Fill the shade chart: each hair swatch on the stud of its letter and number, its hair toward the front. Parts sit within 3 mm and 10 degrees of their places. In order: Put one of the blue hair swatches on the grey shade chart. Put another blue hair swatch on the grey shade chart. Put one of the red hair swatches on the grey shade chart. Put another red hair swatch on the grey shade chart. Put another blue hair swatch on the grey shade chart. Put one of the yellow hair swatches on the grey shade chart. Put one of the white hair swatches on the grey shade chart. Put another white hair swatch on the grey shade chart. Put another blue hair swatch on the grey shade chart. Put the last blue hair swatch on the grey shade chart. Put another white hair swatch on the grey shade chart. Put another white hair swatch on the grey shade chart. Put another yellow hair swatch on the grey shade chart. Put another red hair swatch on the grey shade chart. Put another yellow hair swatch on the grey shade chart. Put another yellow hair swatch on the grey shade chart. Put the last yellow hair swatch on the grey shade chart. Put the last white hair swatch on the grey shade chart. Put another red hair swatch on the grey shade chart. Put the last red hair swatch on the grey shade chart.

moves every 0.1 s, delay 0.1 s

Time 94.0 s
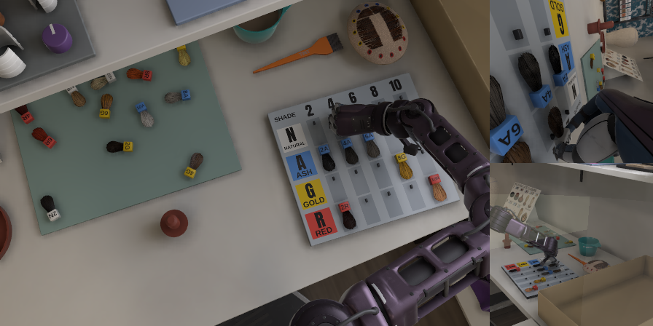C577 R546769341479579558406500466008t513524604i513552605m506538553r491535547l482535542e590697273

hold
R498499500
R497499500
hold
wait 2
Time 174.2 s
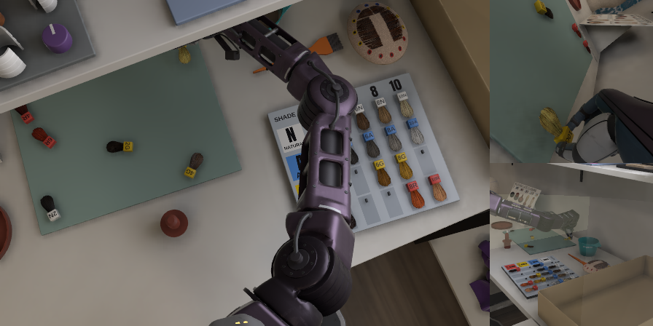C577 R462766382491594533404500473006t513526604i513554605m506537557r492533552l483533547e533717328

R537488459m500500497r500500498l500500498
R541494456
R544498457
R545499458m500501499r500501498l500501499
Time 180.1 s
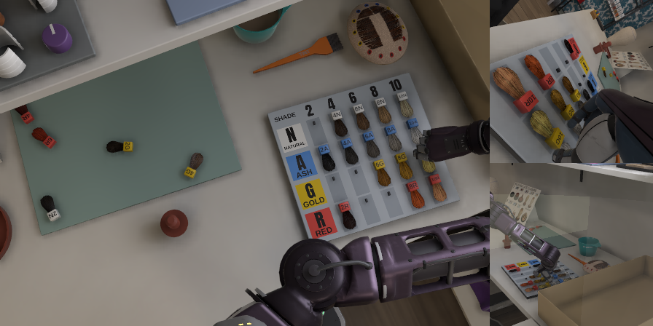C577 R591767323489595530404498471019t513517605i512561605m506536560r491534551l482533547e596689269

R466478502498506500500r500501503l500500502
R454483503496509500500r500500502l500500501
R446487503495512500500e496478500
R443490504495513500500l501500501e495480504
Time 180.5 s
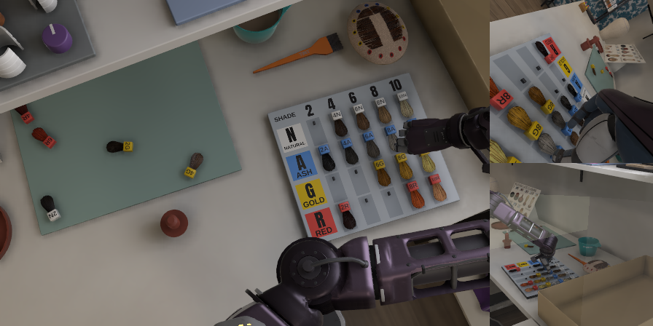C577 R577759323492596527402497480019t513517605i512561605m505536562r491534555l482533549e595679266

R442491504494514500500e494481509
R442491504494514501500
R446492504495513502500
R450493503495512502500
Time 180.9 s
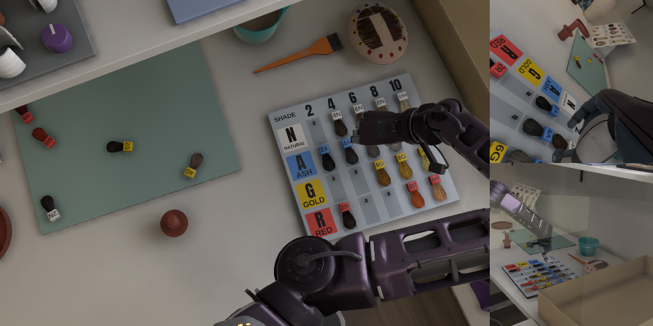C577 R554756325497598520400497499019t513517605i512561605m505536562r491534555l482533550e593671270

R459494502497509501500
R470496502498506501500
R483497501
R493499500
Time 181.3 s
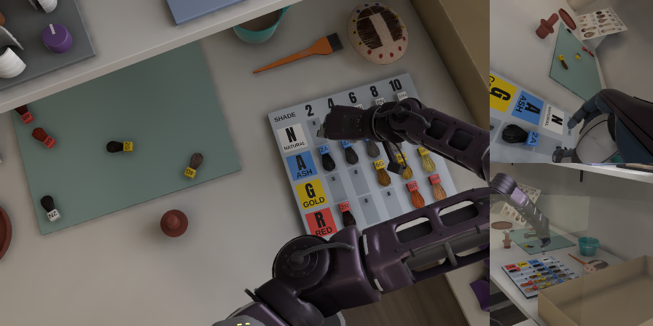C577 R540754326498599516401496511019t513517605i512561605m505536562r491534555l482533550e589665278

hold
hold
hold
B499504503
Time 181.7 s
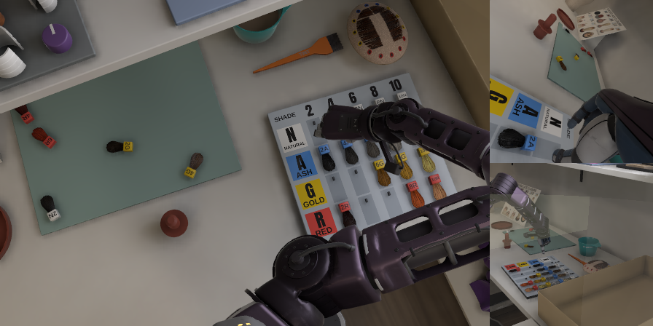C577 R539753326497599516401495511019t513517605i512561605m505536562r491534555l482533550e588665278

B498517513
B495531524
B494539530
B494537528
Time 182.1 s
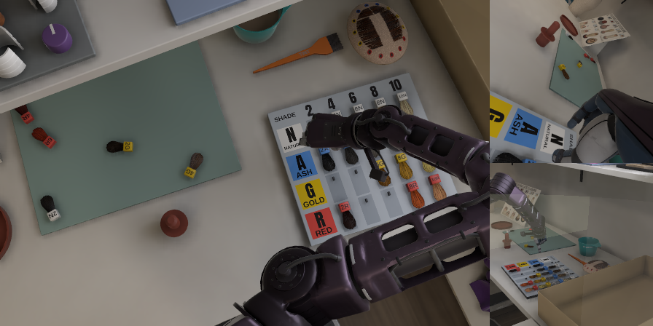C577 R529754320496599516400495506019t513517605i512561605m505536562r491534555l482533550e582665275

B496527519
hold
R502502504
hold
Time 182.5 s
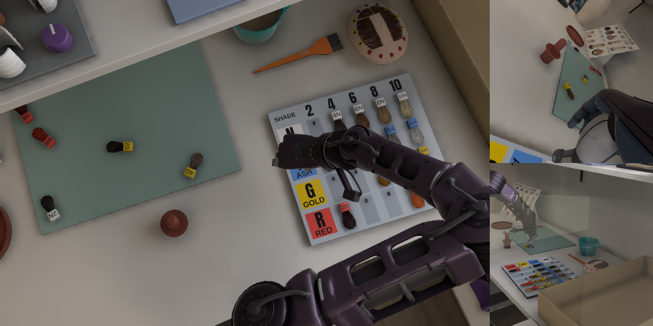C577 R519753312496599516400495502019t513517605i512561605m505536562r491534555l482533550e573665270

hold
hold
hold
hold
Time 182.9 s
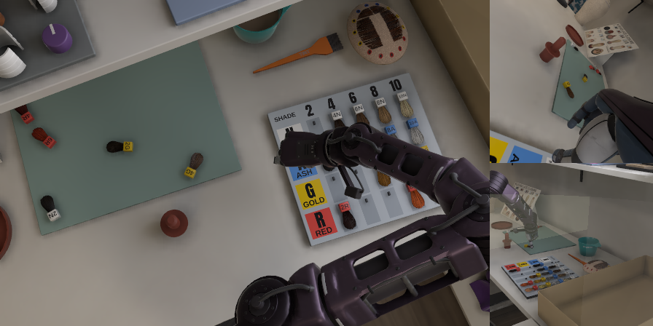C577 R519753313496599516400495502019t513517605i512561605m505536562r491534555l482533550e573665270

hold
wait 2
R499501499
R499507500e500508500
R499514500e500515500
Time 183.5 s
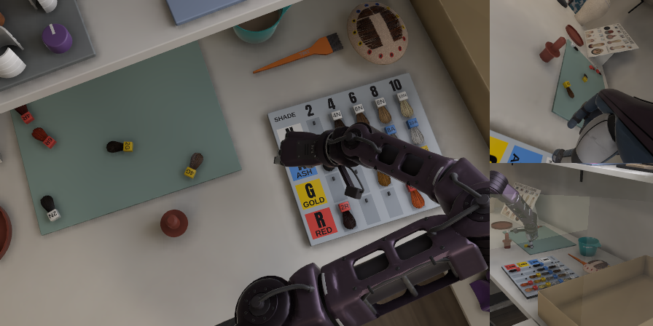C577 R519754313496599516400495502019t513517605i512561605m505536562r491534555l482533550e573665270

R499517500e500519500
R499513500e500515500
hold
hold
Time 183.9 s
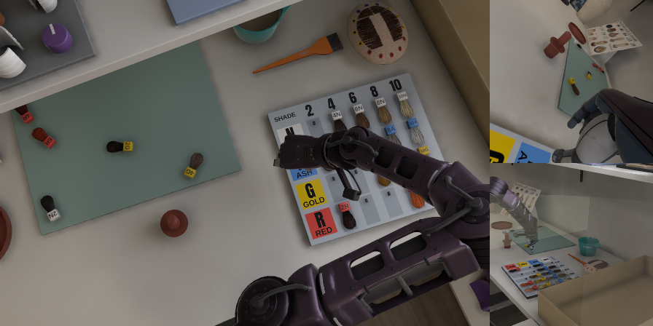C577 R520759313495599516400495502019t513517605i512561605m505536562r491534555l482533550e573671270

hold
hold
R488501499499502500500
R476501499499504499500
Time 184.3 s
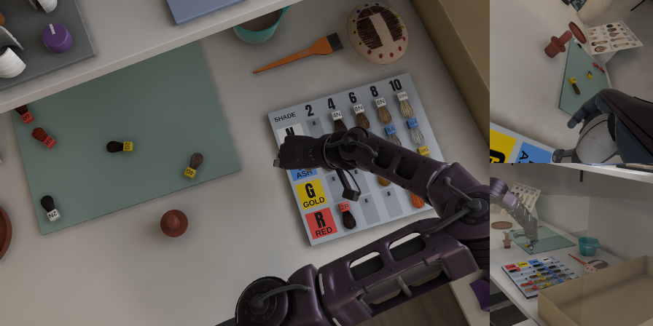C577 R520760313495599516400495502019t513517605i512561605m505536562r491534555l482533550e573671270

R462501499497507499500
R453500499496511499500
R446501499495514499500
R441501499494515499500
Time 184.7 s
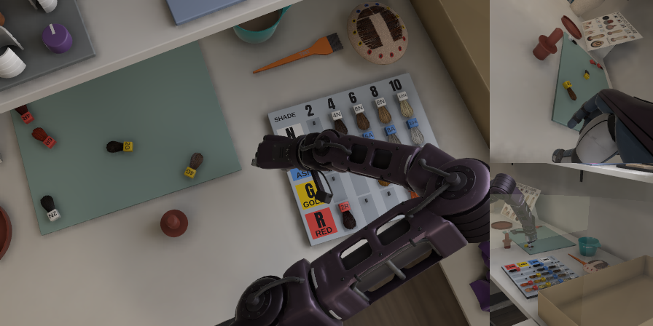C577 R507760313498599512401497511019t513517605i512561605m505536562r491534555l482533550e565667281

R439502499494515500500
R440503498495515501500
R444506497495513501500
R451510497496510501500
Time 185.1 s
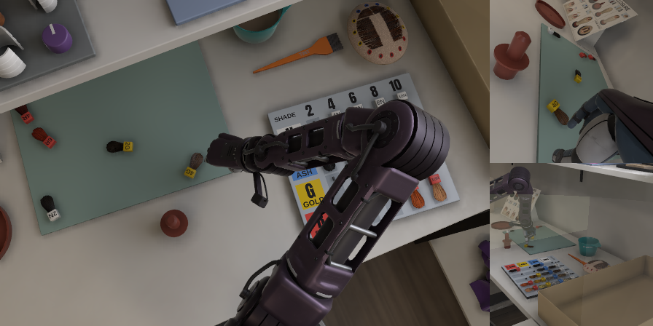C577 R483761312501600504405500532019t513517605i512561605m505536562r491534555l482533550e544664299

R463515499498507501500
R477517500e483523518
R490512500
R496505499500500501500
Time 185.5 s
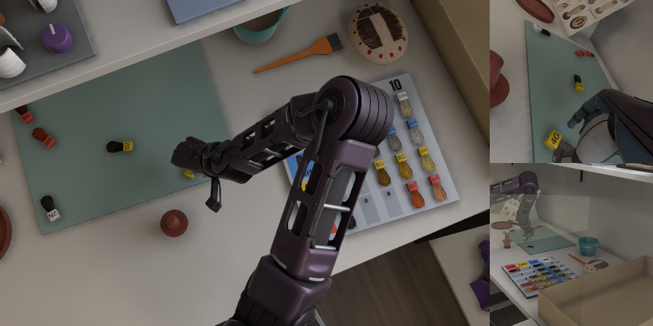C577 R468767312501600500409501541019t513517605i512561605m505536562r491534555l482533550e531671309

hold
hold
hold
R500505500
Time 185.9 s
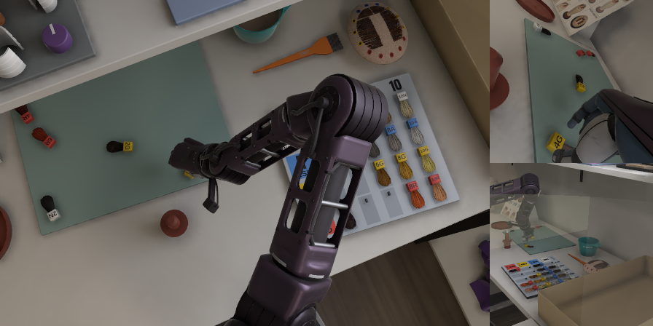C577 R467768312500600500409500541019t513517605i512561605m505536562r491534555l482533550e531673310

R500510501
R500512501
R499511500501500500500t500505500i500494500
R499508499
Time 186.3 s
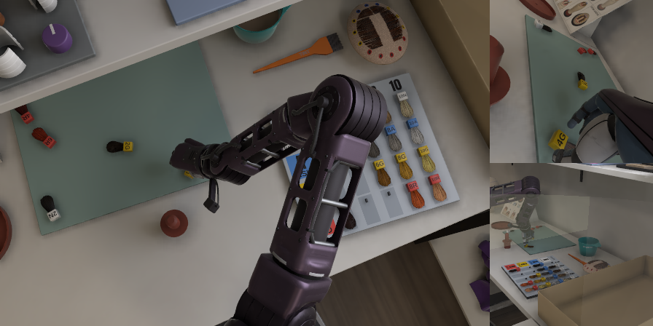C577 R467771312500600500409500541019t513517605i512561605m505536562r491534555l482533550e531676311

R499506499t500505500i500494500
Rt500505500i500494500
Rt500504500i501494500
Rt500504500i501494500
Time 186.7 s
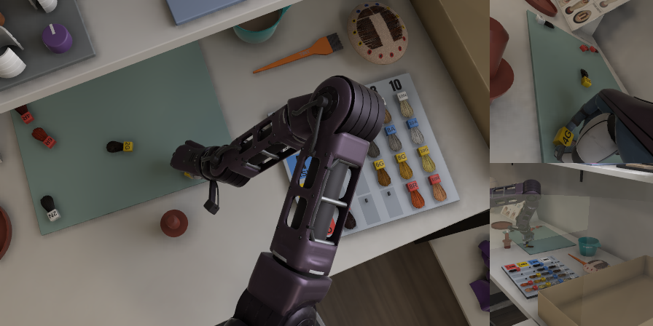C577 R467774312500600500409500542010t513523605i513555606m505536562r491534555l482533550e532680312

Rt500502499i501496499
Rt501507498i501492497m500500499r500500499l500500499
Rt501512496i501488495m501500497r500500497l500500498
Rt501513496
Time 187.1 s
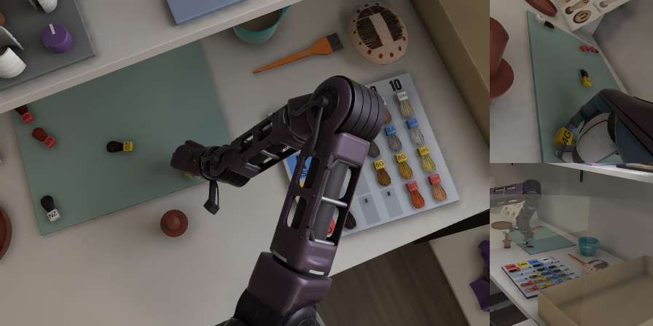C577 R467774312500600500409500541008t513523605i513552606m505536562r491534555l482533550e532680312

Rt501513496i502489496m500500497l501500498
Rm500500497r500500498l501500498
R500500498r500500498
Rt501512497m500500497r500500498l500500498
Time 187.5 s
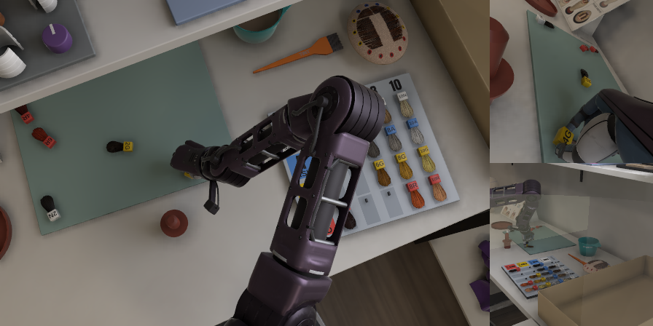C577 R467774312500600500409500541007t513525604i513552605m505536558r491534553l483533547e532680312

R500500499
Rm500500497r500500498l500500498
hold
hold
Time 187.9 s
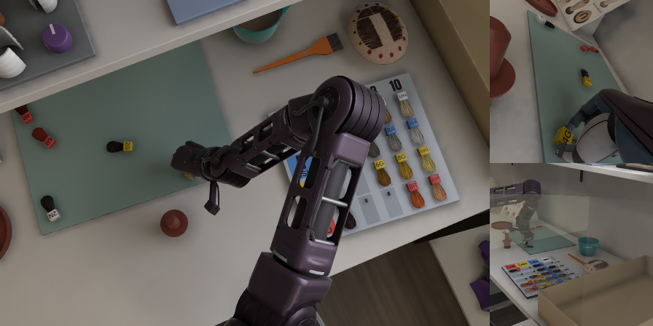C577 R467774312500600500409500541007t513525604i514552605m505536555r492534550l482533545e532680312

R500490499m500501499r500501498l500501499
R502480501500501500500
R508474506500503500500
R516475511500507500500
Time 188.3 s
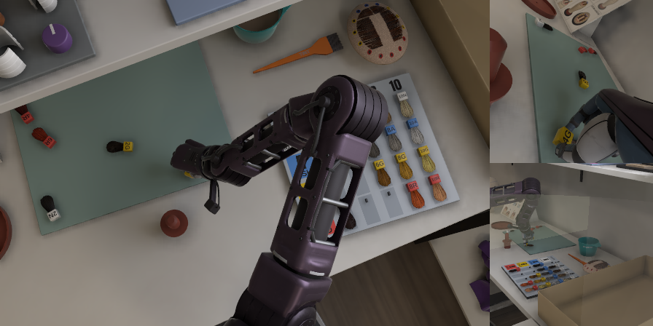C577 R468770312500600500409500542007t513525604i514552605m506537553r492534548l482534544e532676311

R524481516500512500500
R529487519500517500500
R529492518500519499500t502512497m500501499r500501499l500501499e513487486
R528495516500520499500e510490488
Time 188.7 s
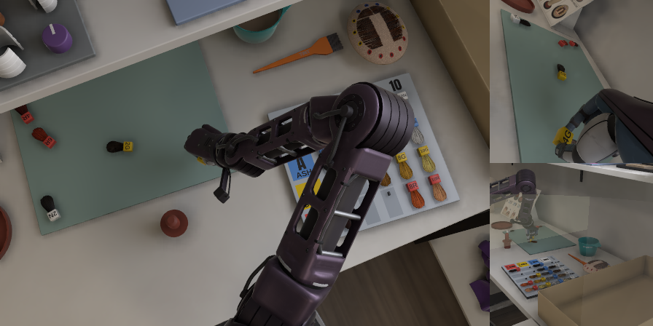C577 R477762318499600500417499555007t513525604i514552605m506537553r492535548l482534544e539667304

R525498512500521499500e508493492
R523499510501521499500e507496494
R522499509501520499500
R522500508500520499500
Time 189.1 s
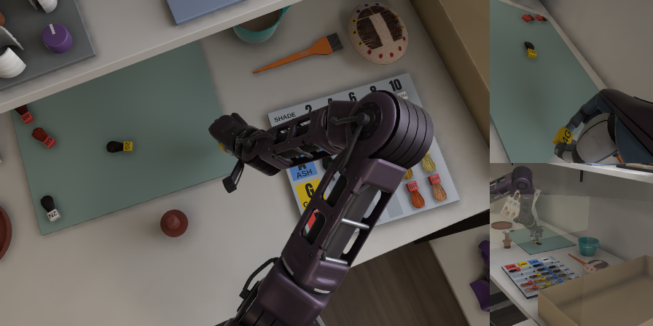C577 R487761324500600500436500577008t513525605i514552605m506538552r492535547l482535543e542664300

R522499507500520500500
R521500506500520500500
R521500505501520499500
R521500505501521499500
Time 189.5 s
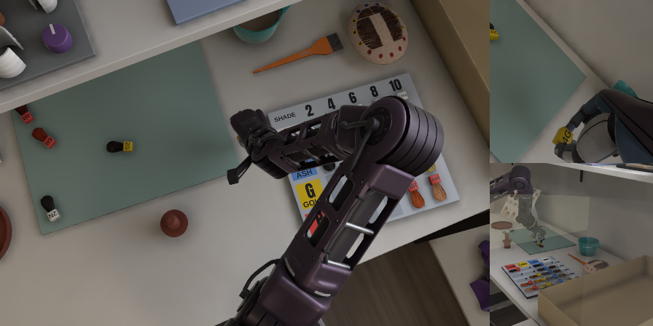C577 R497761327500600500460500591008t513525605i514552605m506538552r492535547l482535543e545663298

R521500504500521499500e500497498
R521499503500520499500e499496498
R521499501500520499500e500497498
R522500500500520500500e501498498
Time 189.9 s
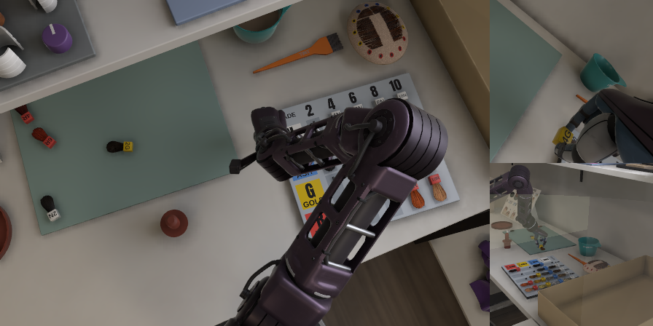C577 R505761329501600500487500599008t513525605i514552605m506538552r492535547l482535543e546662297

R522500500500520500500
R522500499500520499500
R521499498500520499500
R521500497500520499500
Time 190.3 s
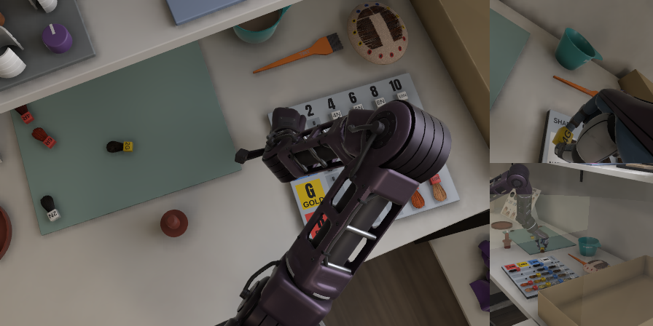C577 R515761329501600500516500599008t513525605i514552605m506538552r492535547l482535543e546661296

R521500497500520499500
R521500496500520499500
R521499494500520499500
R522499493500521499500
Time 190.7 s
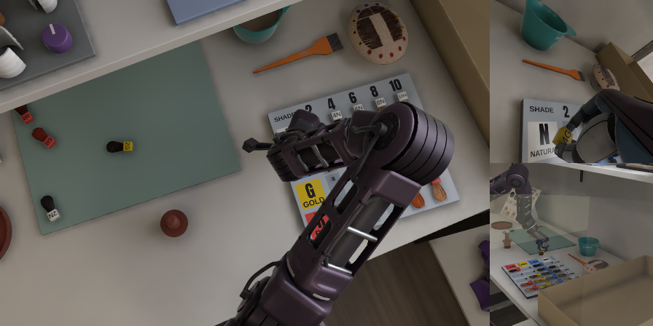C577 R523761328501600499543500590008t513525605i514552605m506538552r492535547l482535543e547661295

R521499493500520500500e499497498
R521500492500520500500e498497499
R521500491500520499500
R521500490500520499500
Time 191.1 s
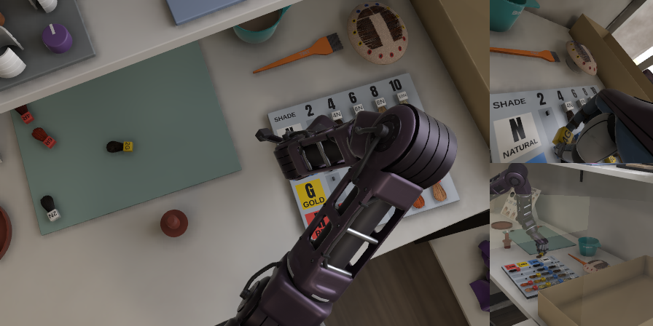C577 R533761325501600499567500575008t513525605i514552605m506538552r492535547l482535543e547659294

R522500489500521499500
R523500488500520500500
R524501485500520500500
R526503483500520499500
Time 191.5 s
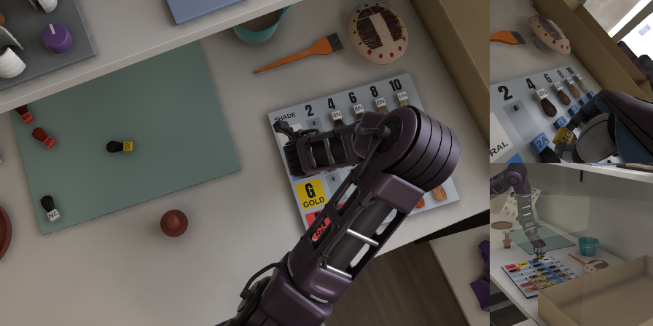C577 R542761321501600499585500553008t513525605i514552605m506538552r492535547l482535543e548658293

R527507481499518499500
R526511481499515499500
R518516486500509500500
R510518492500504500500
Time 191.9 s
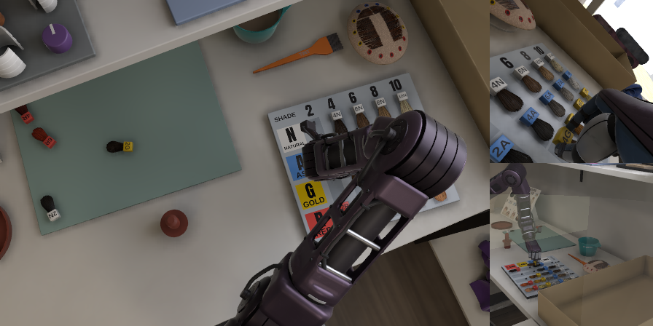C577 R553764314501600498595499530008t513525605i514552605m506538552r492535547l482535543e550659291

R503513496
hold
hold
Rt502513496i501489497r500501499
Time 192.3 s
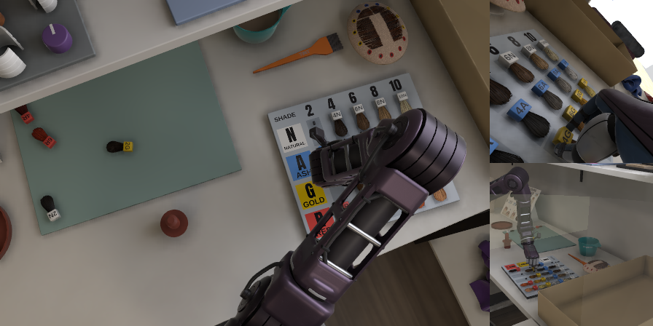C577 R556769312501600498596500526008t513525605i514552605m506538552r492535547l482535543e551663293

hold
hold
hold
R499499501
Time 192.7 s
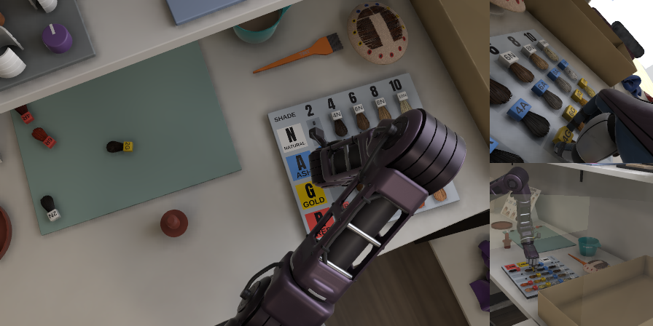C577 R555769312501600498596500527008t514525604i513553606m506538552r492536547l482535543e551663293

hold
hold
Rt500511497i502487496
R499500499
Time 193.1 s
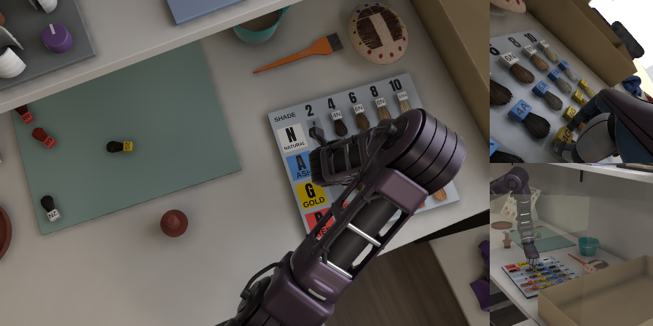C577 R555769312501600498596500527007t514526604i513553606m506538552r492536547l482535543e551663293

hold
R499501499500498499500
R498502499499494497500e505506500
R497503499499492497500
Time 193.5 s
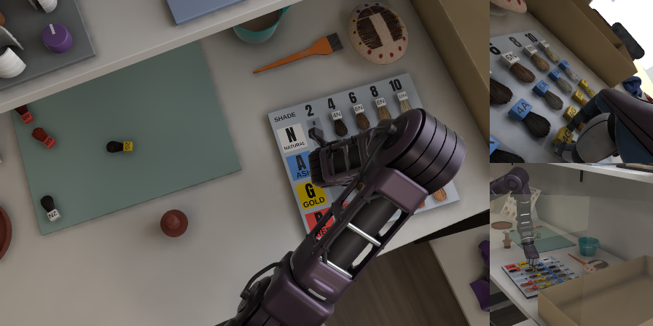C577 R555769312502600498596499528008t514525604i513553606m506538552r492536547l482535543e551663293

R497503499499494498500
R498503499
R499503499500499499500
R499504499
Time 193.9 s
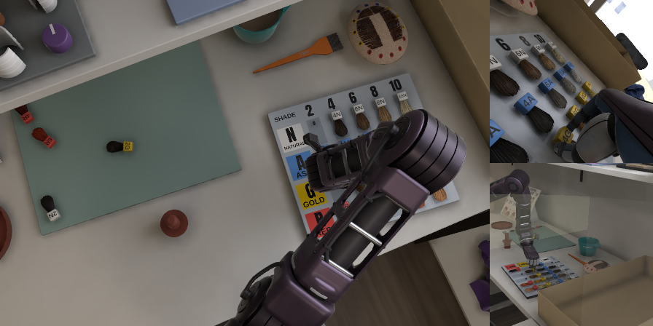C577 R555771312505600497594497535008t514525604i513553606m506538552r492536547l482535543e552666294

R499504499
R499504499
hold
Rt499512496
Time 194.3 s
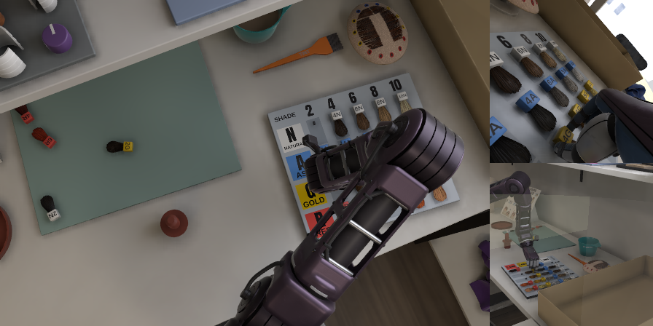C577 R555772311505600497593496535008t514525604i513553606m506538552r492536547l482535543e553667295

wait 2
Rt500506498i501493498
R499500500t501500500i500499500
Rt501498500i500502500
R499499499t500496500i500504500
Rt500493500i500508499m500500502r500499501l500500501
R499497500t499493500i500508499m500498504r500498505l501498502
R499489500t499496501i500505500m500499505r500499504l500498504
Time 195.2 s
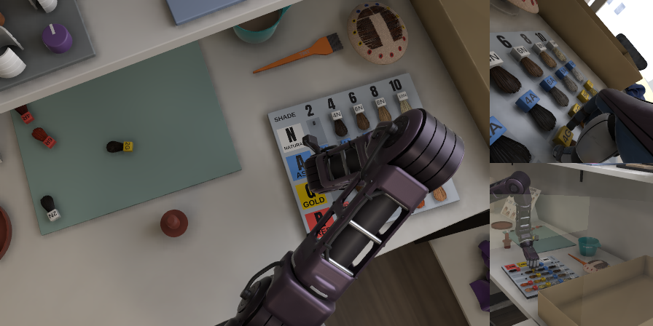C577 R555772311505600497594496535016t514520604i513559605m506538553r492536547l482535543e553667295

R498479499t499499500i500501500m500500505r500498504l500499503
R490474499499499502500m500500505r500499504l500500502
R481475500498498504500i500499500m500500505r500499504l500501503
R467482501496496509500r500501503
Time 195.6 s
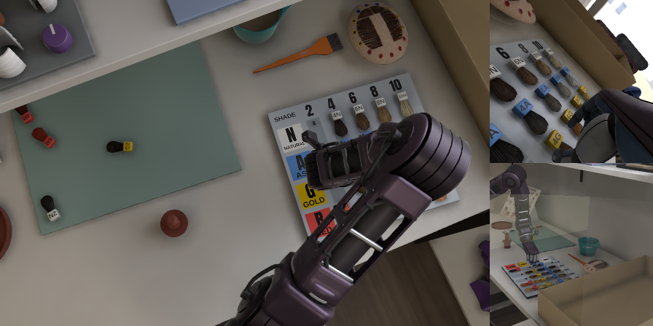C577 R553764311503600496593498536019t513518604i513561605m506537560r492533553l482533547e552661291

R457488502495494513500m500500502r500500502
R453494502494492516500l501499502
R452498502495491518500
R450500503497491518500
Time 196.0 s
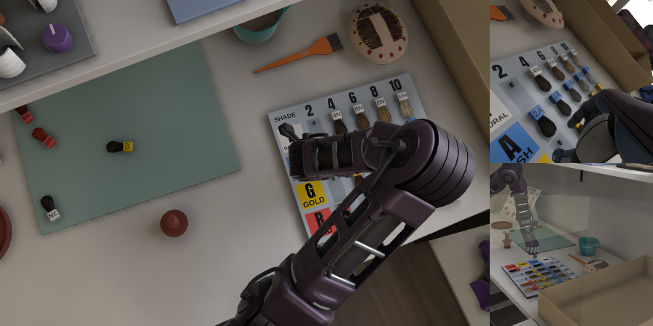C577 R535760312486598489588517544019t513518604i513561605m506537562r492533555l482533550e551656288

R448500503498490518500
R445501504501489518500
R444501504503489518500
R443501505506488516500
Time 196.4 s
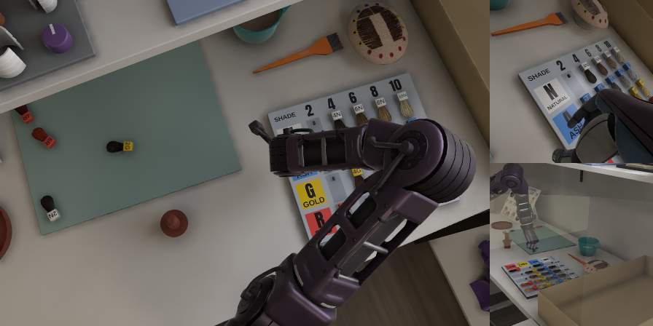C577 R514760313465592484574538555019t513518604i513561605m506537562r492533555l482533550e553659289

R443500506508488515500
R444500506510488513500
R444500506512487512500
R446501506513486509500
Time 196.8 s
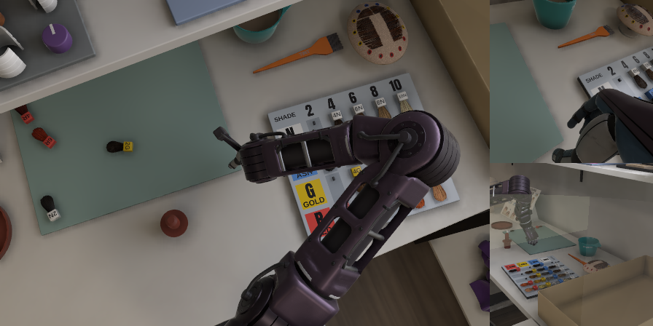C577 R491760316450586487555543571019t513518604i513561605m506537562r492533555l482533550e554671296

R448501507514486507500
R452500507515487505500
R454500507515486504500
R456500507515486502500
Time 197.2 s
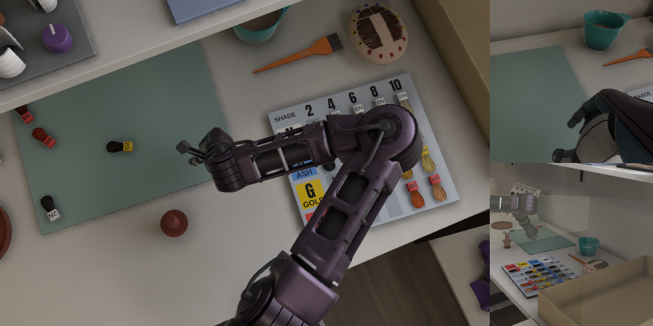C577 R470760319445583492536532587019t513518604i513561605m506537562r492533555l482533550e550692305

R457500507515485501500
R458501507515485499500
R458503507514485498500
R457508507512486497500
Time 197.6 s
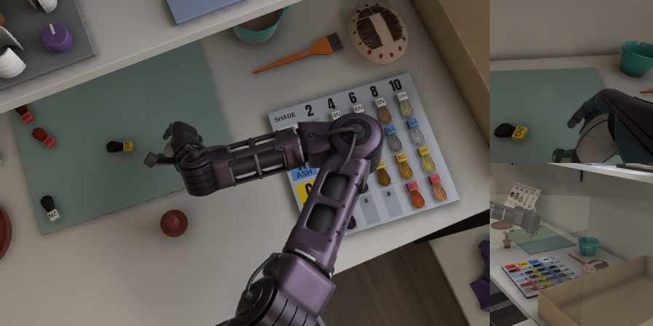C577 R453760323446584497516513598019t513518604i513561605m506537562r492533555l482533550e542714309

R460512507510488496500e467533502
R469517506507492497500
R481519504504496499500
R492514501502498500500
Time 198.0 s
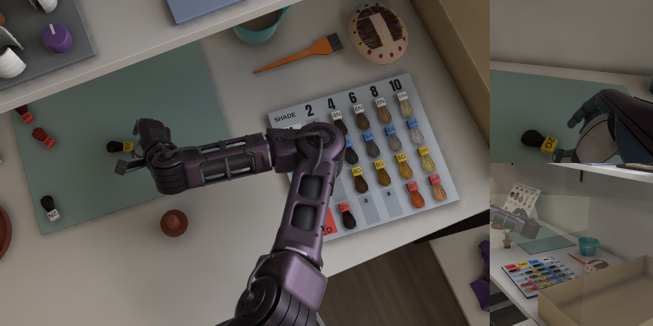C577 R439765326450587500502501600019t513518604i513561605m506537562r492533555l482533550e529728310

R498506499
hold
hold
hold
hold
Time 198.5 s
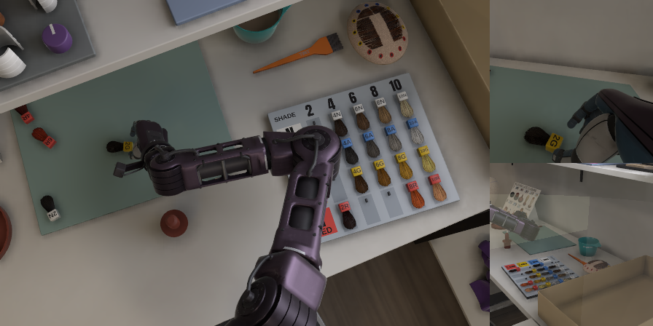C577 R438768326450586500501500600019t513518604i513561605m506537562r492533555l482533550e527731309

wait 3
R498505499
R495510500
R493513500500501499500
R492512499t500504500i500495500
R494509499
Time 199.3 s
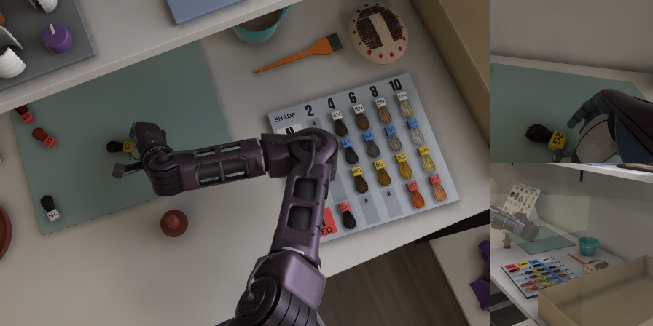C577 R437772326450587500501500600019t513518604i513561605m506537562r492533555l482533550e526733309

R496506499
Rt499503500i500495500
Rt499503500i500495500
Ri500495500
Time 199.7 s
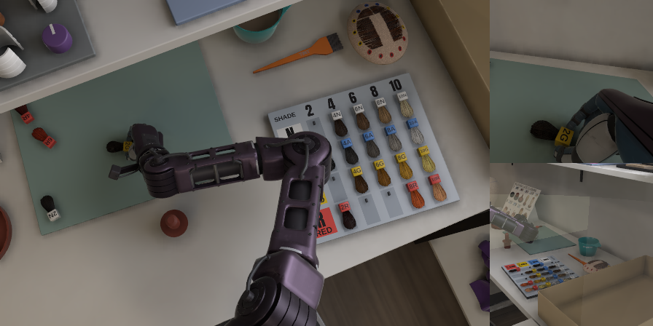C577 R435774326451587501502500600012t513522604i513556605m506537562r492533555l482533550e524736308

Rt500503500i500495500
Rt500502500i500497499
Rt501507498i501493497m500500498r500501498l500500499
Rt501511497i502489496m500500497r500500497l500500498
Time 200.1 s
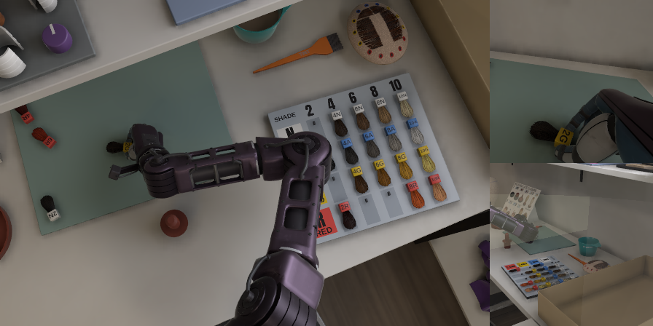C577 R435774326450587501502500600009t512523605i513553606m506537562r492533555l482533550e524736308

R500494499
R500484499t501512497i502489497m500500497r500500498l501500498
R506475499501498500500m500500497r500500498l501500498
R515473498501495500500r500500498
